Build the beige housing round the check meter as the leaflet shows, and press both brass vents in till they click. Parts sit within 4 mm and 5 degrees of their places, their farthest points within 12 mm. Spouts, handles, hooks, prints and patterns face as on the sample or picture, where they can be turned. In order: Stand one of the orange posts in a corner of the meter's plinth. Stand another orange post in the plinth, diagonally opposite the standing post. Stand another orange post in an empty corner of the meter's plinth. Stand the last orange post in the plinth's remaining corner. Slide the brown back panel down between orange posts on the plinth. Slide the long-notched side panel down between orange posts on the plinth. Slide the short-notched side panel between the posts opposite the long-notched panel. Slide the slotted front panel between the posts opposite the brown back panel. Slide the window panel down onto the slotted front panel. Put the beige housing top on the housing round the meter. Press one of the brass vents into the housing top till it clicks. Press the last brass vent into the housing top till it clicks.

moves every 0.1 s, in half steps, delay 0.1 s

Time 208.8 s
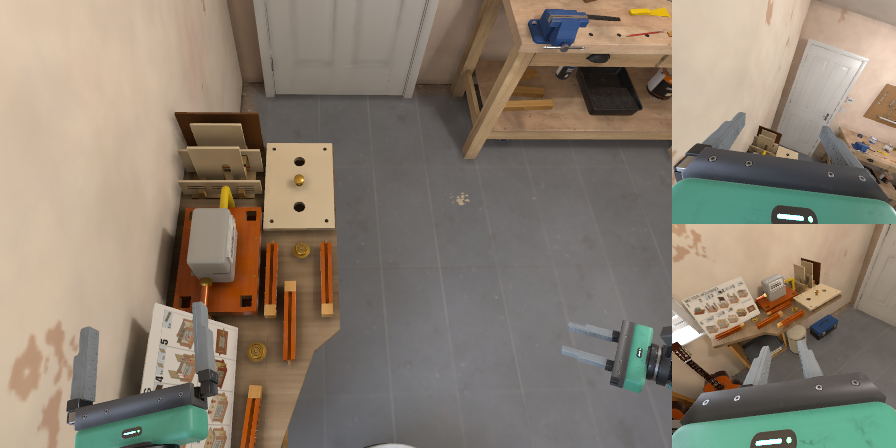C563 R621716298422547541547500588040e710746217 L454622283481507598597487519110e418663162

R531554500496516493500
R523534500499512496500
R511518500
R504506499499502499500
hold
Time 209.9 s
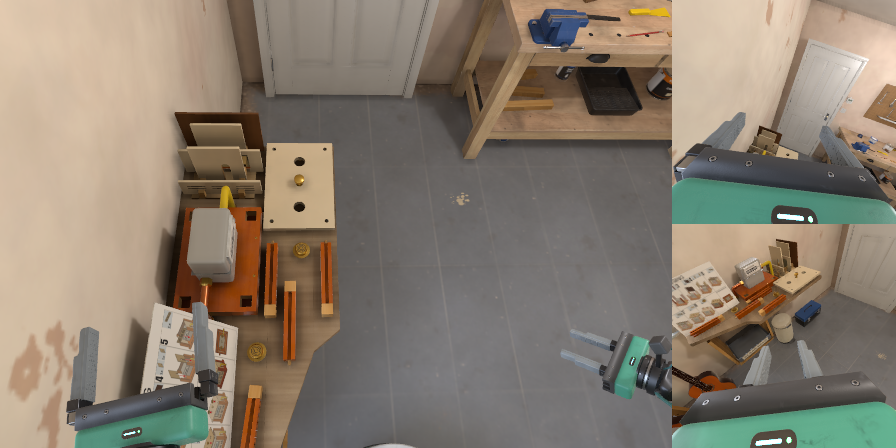C563 R629729298431553549558500581040e709748205 L454622283481507598597487519110e418663162

R501498496
hold
hold
B501499501
B503496505
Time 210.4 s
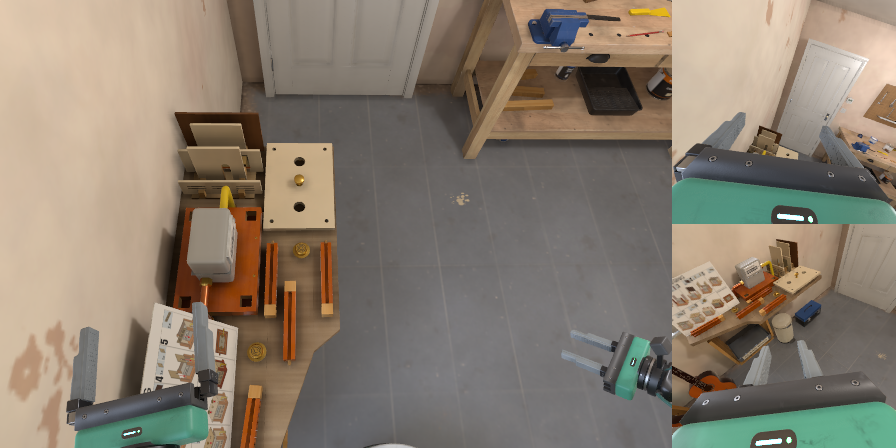C563 R629728298431553549558500581040e709748205 L454622283481507598597487519110e418663162

B506492510
B510487516
B514483521
B517479527
B520476532
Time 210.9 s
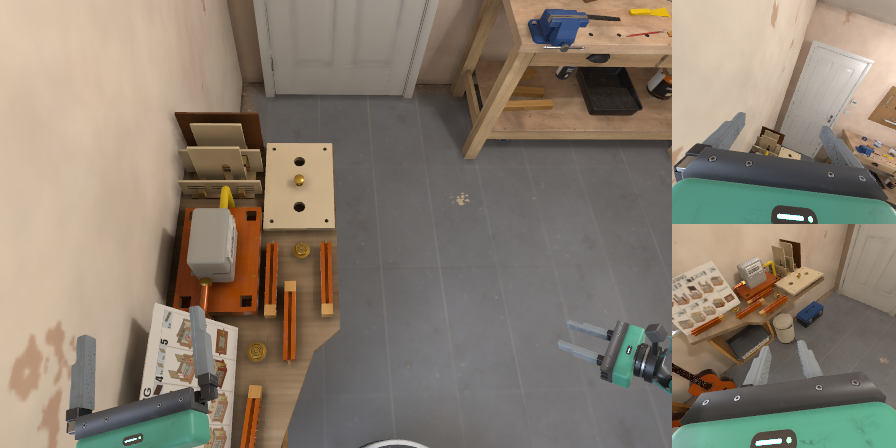C563 R628728304429553546555500584040e713748215 L454622281477507597596487524110e424663160

B524471537
B527468541
B530465546
B533462550
B536458554
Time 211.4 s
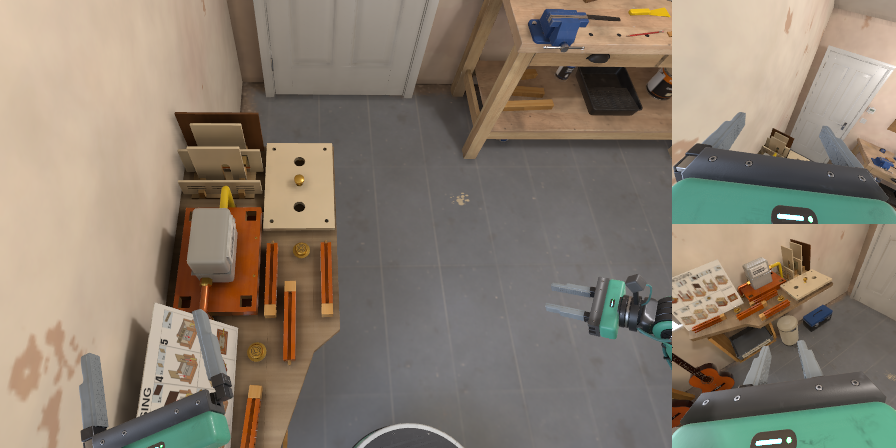C563 R624728325423553536542500591040e721748249 L456622278464507593592487537110e442663153

B539455559
B541453562
B543451564
B545449567
B547447570
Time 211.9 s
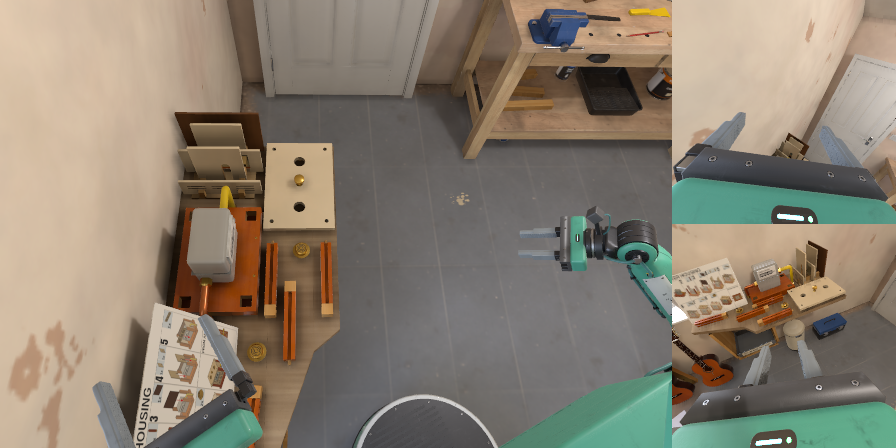C563 R613728356417553518522500598040e724748303 L459622274444507583582487556110e473663149

B548446572
B549445573
B551444576
B551444575
B552443576
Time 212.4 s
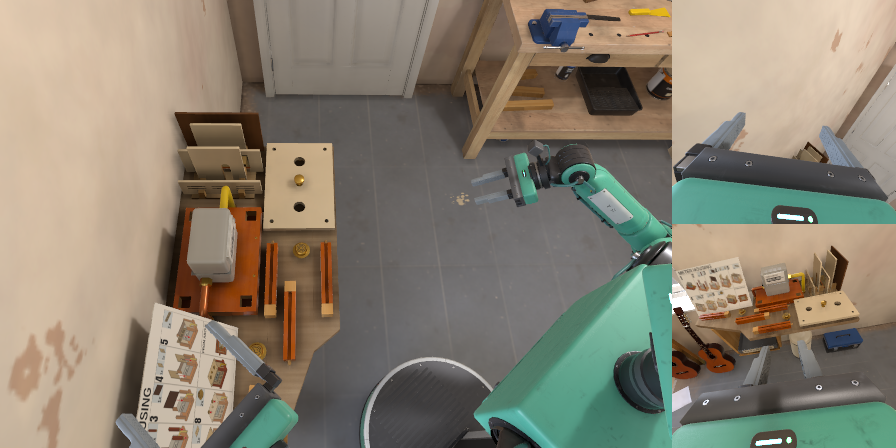C563 R591728390415553496495500600040e711748367 L463622269424507565564487576110e509663153

B551443575
B550444575
B550444575
B549446573
B548446572
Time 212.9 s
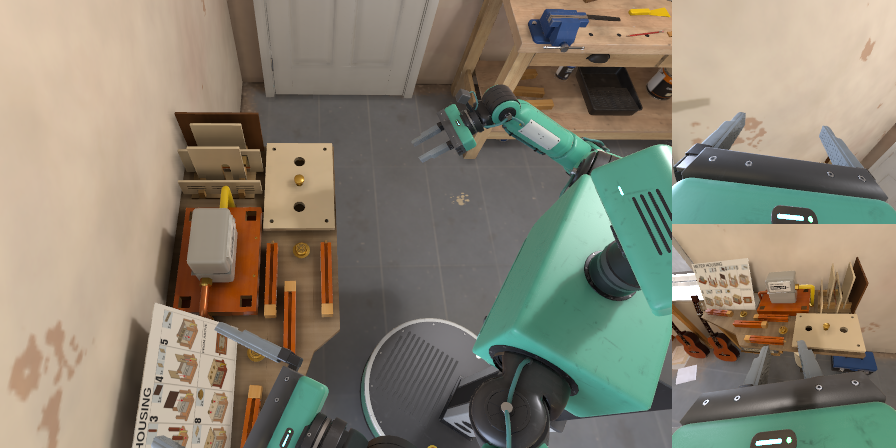C563 R558728417420553472468500595040e681748428 L469622267409507542541487590110e546663167

B546448569
B545449567
B543451565
B540454561
B538456558
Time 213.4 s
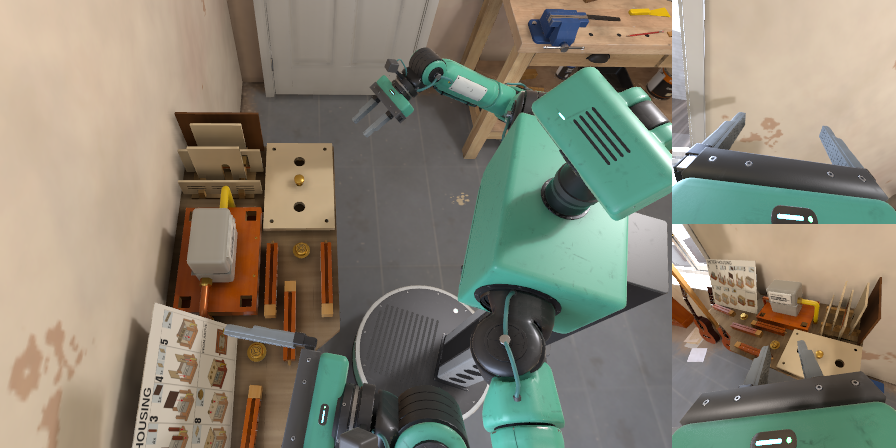C563 R523729433429553453445500583040e639748475 L475622265402507518517487598110e574663188

B536459553
B533462550
B530465545
B526469540
B523472536
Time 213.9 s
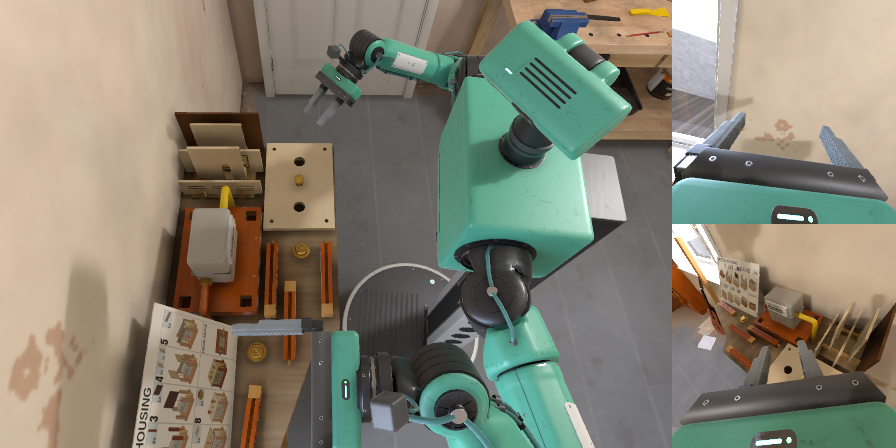C563 R494729439440553440430500571040e600748502 L479622265400507498498487599110e592663208

B519476531
B516480526
B513484520
B510488515
B506493509
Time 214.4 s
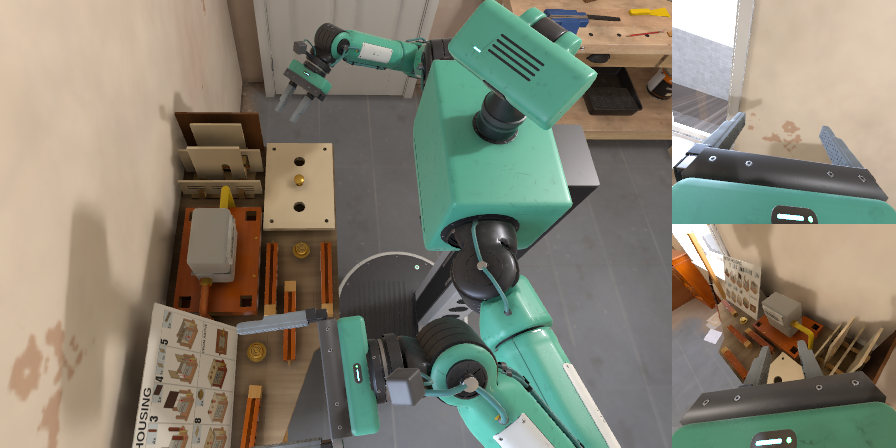C563 R478728440447553434423500563040e576748515 L482622265401507488487487598110e600663221

hold
hold
hold
hold
hold
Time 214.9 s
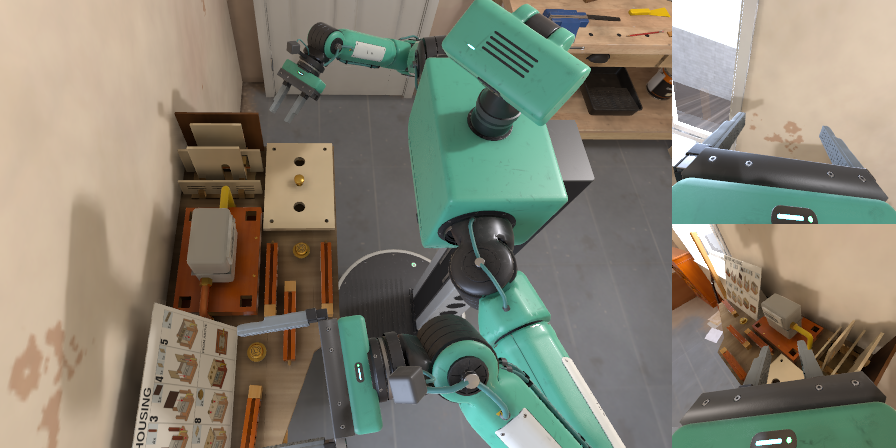C563 R476728440448553433422500562040e572748516 L482622265401507486485487598110e601663223

hold
hold
L503496503
L500494503499500504500
L491492506499502507500e493496499
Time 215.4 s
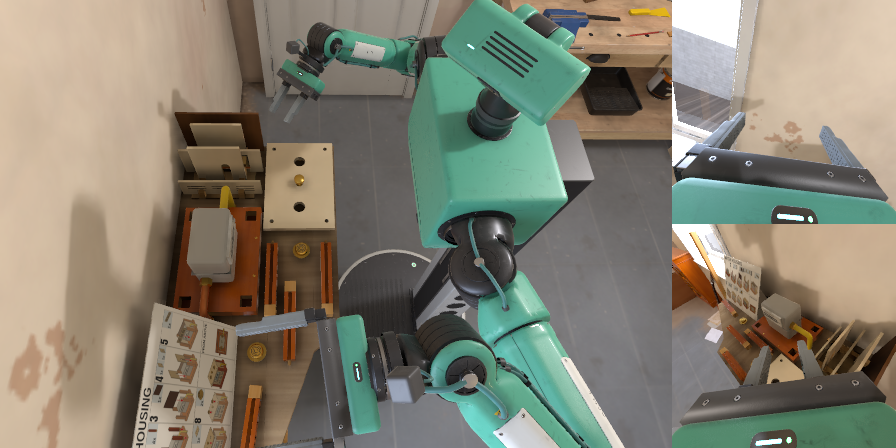C563 R475728440448553433422500562040e572748516 L482622265401507486485487598110e601663223

L484492510500504508500e490494498
L480490514500504511500e486494497
L476488518498504516500e479496496
L474488522497506517500e475494497
L473488527497510517500e475498494
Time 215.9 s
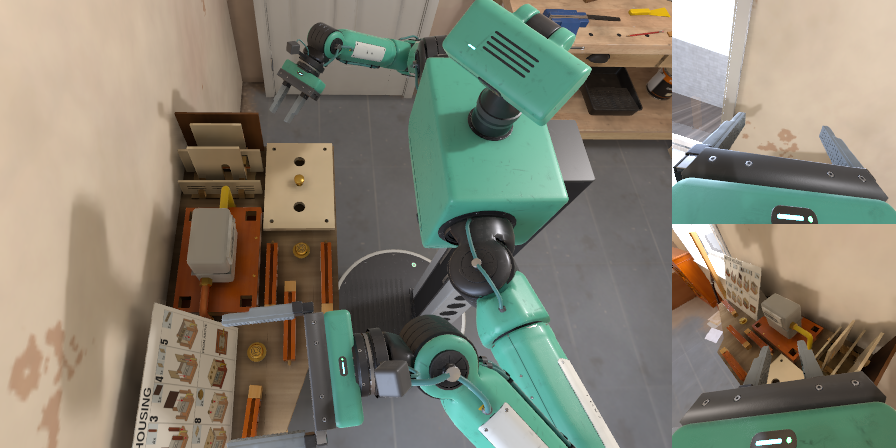C563 R475728440448553433422500562040e572748516 L477620268401498489489486598110e597662222

L471490534498514518500e473496495
L470492541497516520500e469498494
L470498546497518520500e465502493
L471504553496522518500e462506493
L474510559494526517500e465508493
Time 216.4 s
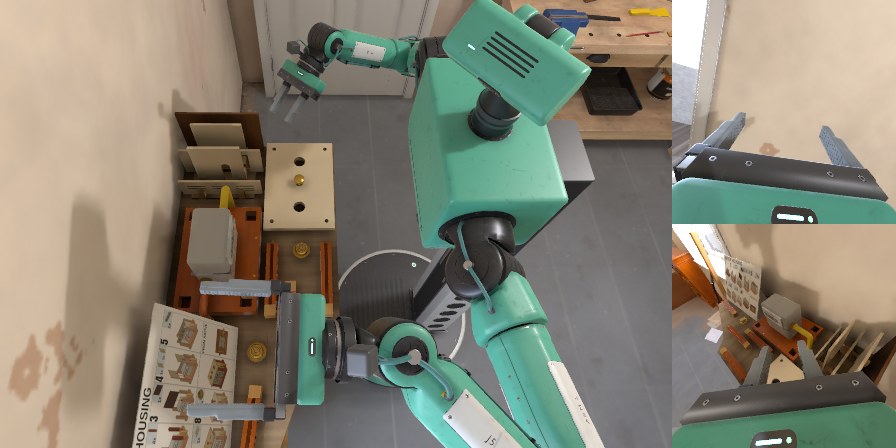C563 R475728440447553433422500562040e572748516 L468618277402481501504488599110e589661221

L478518566496528516500e463512491
L482528571496532513500e462516493
L488540573493534510500e463520494
L494552573490536507500e468522495
L499562574490536504500e469528494
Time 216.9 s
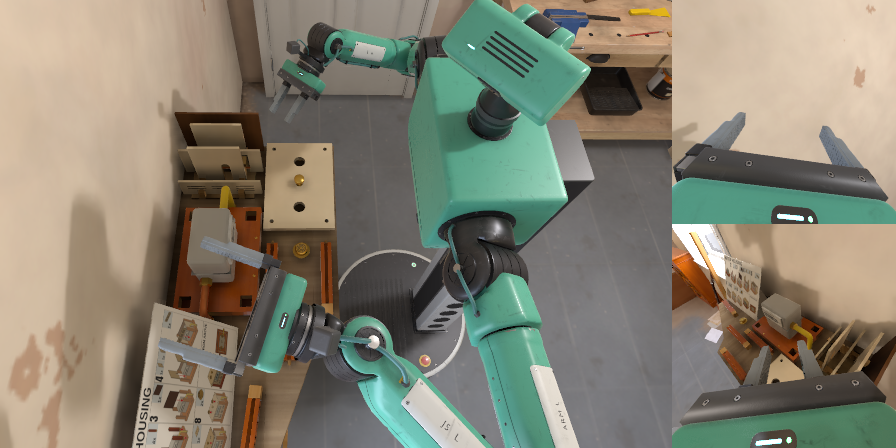C563 R475728440448553433422500562040e572748516 L462625294409470528531495595110e580664219

L503572572489536500500e472530494
L509582569487536496500e473536495
L515592564485534490500e482536496
L518600555483530489500e487536496
L521608550482528484500e489536500
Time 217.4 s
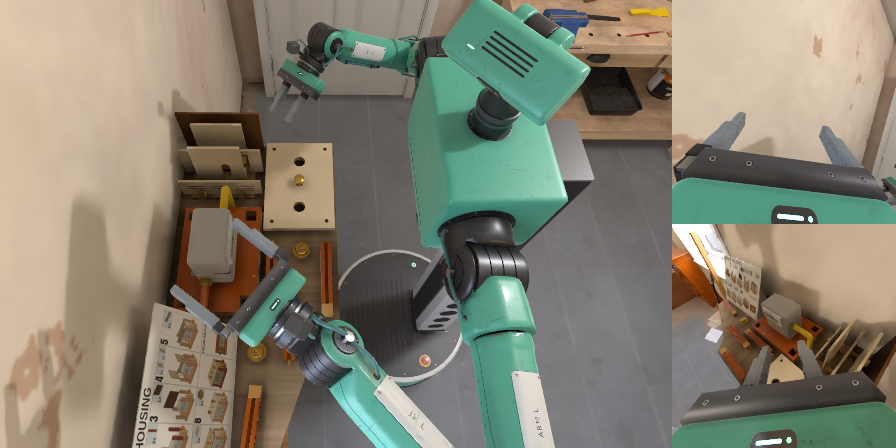C563 R475728440448553433422500562040e572748516 L463646313422477559560503580110e573672218

L524614541479526481500
Re497500500 L527618533478522480500e499534499
Re494502500 L527620524479518479500e503534500
L525616514478512477500e506536500
L527616505476508476500e510532502
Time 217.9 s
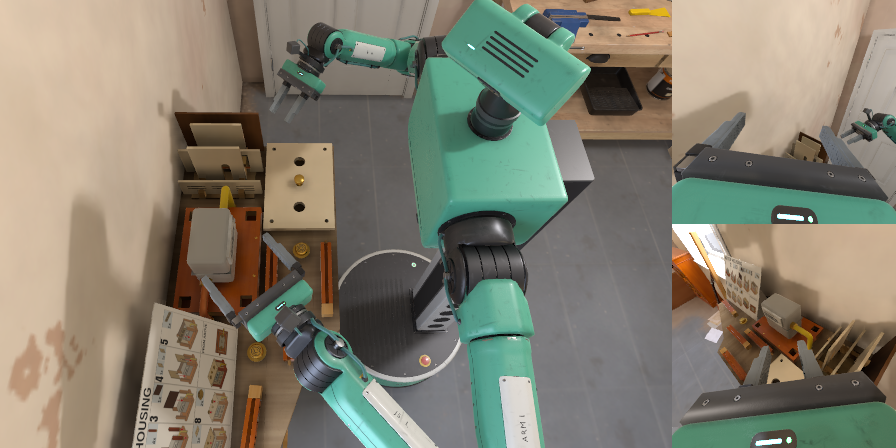C563 R475728440448553433422500562040e572748516 L468676323436500577576504564110e571682217

L525612497476504476500e514528500
L526606492478502477500e511520503
L524596488478500480500e511514503
L523590483478498480500
L521580482479496481500
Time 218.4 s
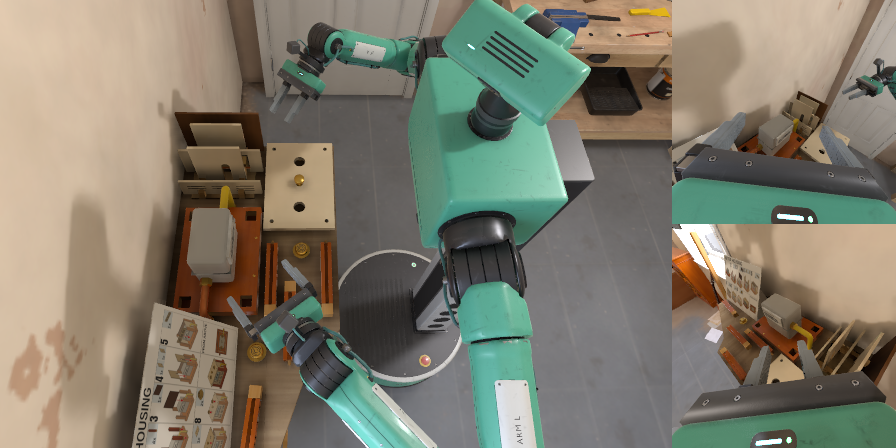C563 R475728440448553433422500562040e572748516 L474705322441529576579501561110e575690218

L519570482482494484500
L517560480485494487500e510504502
L516552482486496489500e508502500
L513540485490496490500e506498500
L509528486493496493500
